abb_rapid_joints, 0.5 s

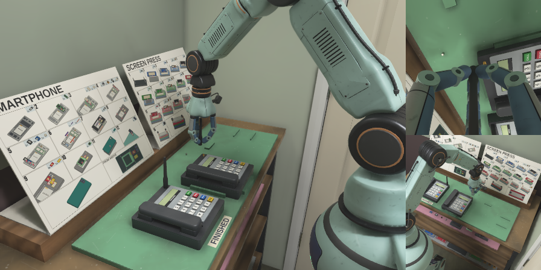R joints 26 29 99 5 46 -159, 448 -226 96, 0 0 -100, -64 77 0, 7, tips 0 -12 145, 10 6 146, -10 6 146. Torso joints 282. Base. Camera 150 642 526, 29 -86 -41, -95 -32 2
MoveAbsJ [26.2,28.7,98.9,4.7,45.5,-159.1], vmax, fine, tool0;
g_MoveTo 7.4;
Set_thumb [0.0,-11.9,145.5];
Set_index [10.1,6.1,145.9];
Set_middle [-9.9,5.7,145.8];
Set_torso [282.3];
Set_base [0.0,0.0,0.0];

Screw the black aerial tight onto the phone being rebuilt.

MoveAbsJ [25.7,27.9,104.0,5.1,41.5,-169.8], vmax, fine, tool0;
g_MoveTo 0.0;
Set_thumb [0.0,-0.8,139.4];
Set_index [-5.1,-2.7,135.7];
Set_middle [5.2,-3.0,136.4];
Set_base [0.0,-0.1,0.0];
